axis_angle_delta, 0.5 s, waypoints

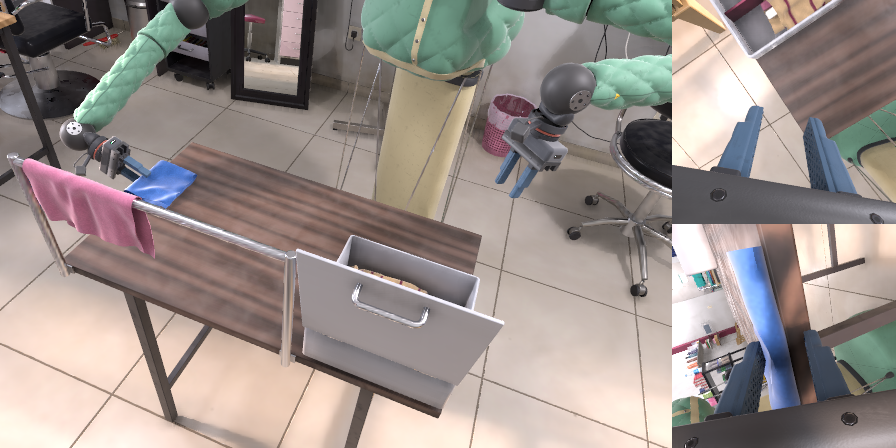R 756 -400 767, -26 89 -37, 11 -36 -93, 34. L 487 457 1071, 17 -9 -98, -49 -87 0, 36. Camera 1330 587 1653, -62 -38 -69, -60 80 10

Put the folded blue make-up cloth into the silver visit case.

right position: 0.0 -0.1 0.0; rotation: -0.14 0.96 -0.23 0.2; gripper: 2.8
left position: 0.0 0.1 0.0; rotation: 0.29 0.02 -0.96 0.7
